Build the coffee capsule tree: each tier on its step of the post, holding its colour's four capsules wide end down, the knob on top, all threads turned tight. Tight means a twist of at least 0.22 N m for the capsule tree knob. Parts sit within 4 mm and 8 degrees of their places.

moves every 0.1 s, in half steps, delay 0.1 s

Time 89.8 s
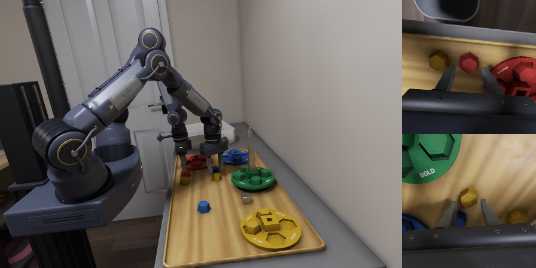C516 R508607480500600500416500445044e465495443 L473607495500600500493500600051e458472499

R499536498 L497536499
R500526500 L497526499
R497514499 L497514497
hold
L497498499
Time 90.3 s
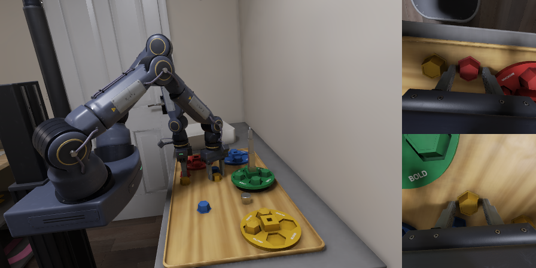C516 R508614480500600500417500445051e467498445 L473614495500600500494500600051e464478497

hold
hold
hold
R497498499500500500480 L499498498500500500480
hold
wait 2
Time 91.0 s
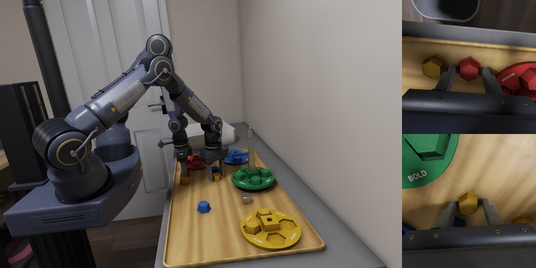C516 R508614480500600500417500445044e467498445 L473614495500600500494500600040e464478498

hold
hold
R499484498 L497486499
R499458498499500498494 L497462499500500500495
R507444483499496498500 L500448506500494500500
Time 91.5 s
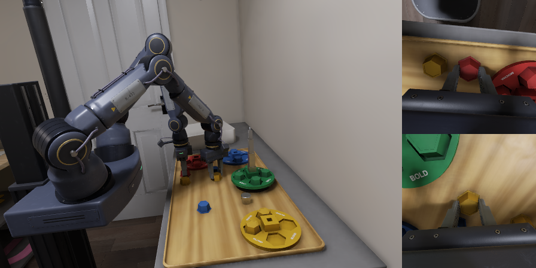C516 R508612480500600500417500445035e467498444 L473612495500600500494500600035e463477498

R518446451500490500500e510462452 L503448520500482500500
R534462422501486502500 L508462533500472500500
R541480409500486500500 L511478543500468500500
R543492402500484500500 L512492551500466500500
R544496399500482500500 L513496553500466500500
